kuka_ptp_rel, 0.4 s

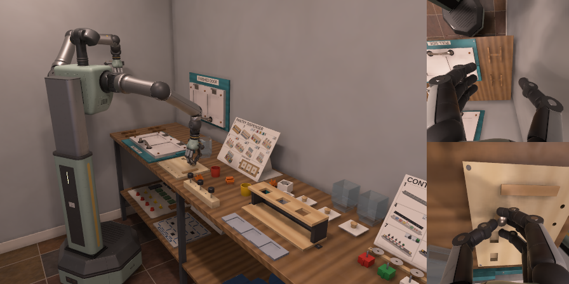R joints 88 108 -120 94 -62 0 -79, 198 -651 865, -5 4 -100, -90 44 6, 14, tips 0 -9 141, 23 7 142, 0 23 148, -23 7 143. L joints 139 18 -133 82 -76 49 12, 578 190 1271, -1 0 -100, 63 77 -1, 76, tips 0 48 145, 23 -46 147, 0 -46 146, -23 -46 147. Torso joints 823. Base. Camera -1442 -1523 1619, 86 39 -32, 41 -91 0

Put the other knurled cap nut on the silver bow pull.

R: PTP_REL {A1 0.09, A2 3.62, A3 9.21, A4 3.73, A5 -9.40, A6 -0.67, A7 -0.73}
R: GRIP(0.3)
R: SET_thumb({thumb_x 0.0, thumb_y -3.9, thumb_z 3.5})
R: SET_index({index_x 0.0, index_y 0.8, index_z 0.3})
R: SET_middle({middle_x 0.0, middle_y 0.7, middle_z 0.2})
R: SET_ring({ring_x 0.0, ring_y -0.1, ring_z 1.2})
L: PTP_REL {A1 -0.26, A2 0.02, A3 0.05, A4 0.03, A5 0.17, A6 -0.21, A7 0.17}
L: GRIP(76.5)
SET_torso({t1 2.0})
